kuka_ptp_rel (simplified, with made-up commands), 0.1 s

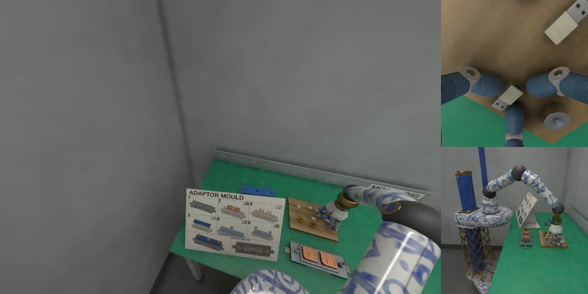R joints 24 60 16 79 -19 44 -23, 596 -131 19, 0 1 -100, 93 36 1, 26, tips 0 -21 132, 18 10 132, -18 10 133. Torso joints 577. Base. Camera 15 192 813, 68 37 -63, 48 -88 0

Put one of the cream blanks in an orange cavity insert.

PTP_REL {A1 -0.17, A2 0.22, A3 -0.16, A4 -0.04, A5 -0.21, A6 -0.28, A7 -0.01}
GRIP(26.1)
